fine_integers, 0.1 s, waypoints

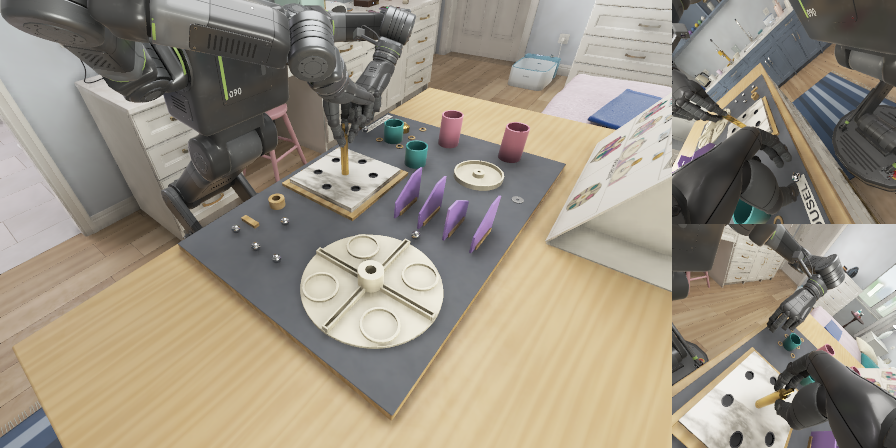R 418 -3 1000, 0 0 -100, -16 99 0, 6, tips 13 37 123, 24 59 125, 6 58 124, -10 43 56, -22 42 51. L 315 204 934, 0 0 -100, 0 100 0, 30, tips 15 -24 124, 24 -70 125, 6 -69 125, -10 -40 66, -21 -39 60. Base. Camera 841 -497 1341, -51 55 -66, 76 65 -5
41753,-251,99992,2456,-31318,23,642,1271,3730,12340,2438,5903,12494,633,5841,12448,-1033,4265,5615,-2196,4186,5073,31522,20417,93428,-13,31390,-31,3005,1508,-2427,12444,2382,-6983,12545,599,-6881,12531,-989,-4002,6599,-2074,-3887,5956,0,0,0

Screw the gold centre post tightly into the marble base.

41808,-228,100134,2133,-31354,-27,0,1871,5573,11614,2176,4886,12117,602,4992,12024,-975,4129,5649,-2123,4090,5156,31519,20416,93427,-8,31384,-10,2921,1532,-2470,12452,2377,-6960,12505,597,-6899,12537,-1005,-4055,6647,-2068,-3864,6008,-13,-2,4
